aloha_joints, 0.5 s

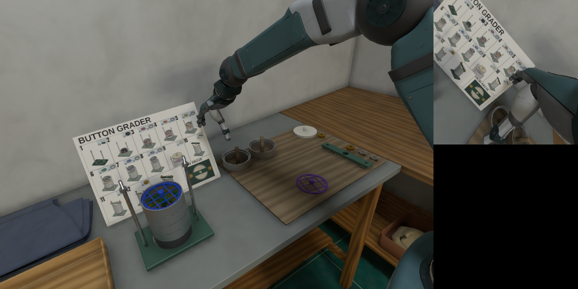R joints 10 28 89 26 -1, 691 -92 218, -1 0 -100, 99 -16 -1, 96, tips 15 -25 116, 21 119 116, 4 119 118. Torso joints 592. Base. Camera 177 376 586, 63 -58 -51, -72 -68 -11
[0.167, 0.494, 1.554, 0.455, -0.009, 1.00, 0.015, -0.025, 0.116, 0.021, 0.119, 0.116, 0.004, 0.119, 0.118, 0.592, 0.000, 0.000, 0.000]

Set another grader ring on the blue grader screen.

[0.311, 0.689, 1.441, 0.372, -0.006, 1.00, 0.015, -0.025, 0.116, 0.021, 0.119, 0.117, 0.004, 0.119, 0.117, 0.592, 0.000, 0.000, 0.000]
